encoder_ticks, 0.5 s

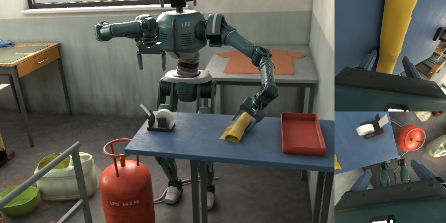R joints 100 20 -83 99 -79 99 -100, 415 -31 267, 0 0 -100, 0 -100 0, 110. L joints 56 55 -60 50 107 -89 -18, 490 416 38, -7 -56 -83, -10 -82 56, 72. Torso joints 438. Base. Camera 1978 623 769, -86 -33 -40, -33 94 -7
3181,2281,1106,3171,1145,3174,906,110,2683,2670,1369,2619,3269,1034,1839,72,438,0,0,2048

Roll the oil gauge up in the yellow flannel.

3181,2279,1106,3168,1144,3174,905,110,2674,2661,1370,2605,3264,1046,1826,34,438,0,0,2048
